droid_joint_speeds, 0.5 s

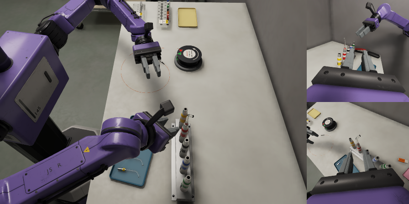R joints 129 41 67 85 115 63 -37, 611 -101 269, 39 59 -71, 83 -56 -1, 32. L joints 121 70 62 119 22 -22 89, 526 101 252, 42 -91 -2, -91 -42 0, 26. Torso joints 606. Camera 634 -388 816, -12 55 -83, 98 20 -1

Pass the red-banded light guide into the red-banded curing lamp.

done
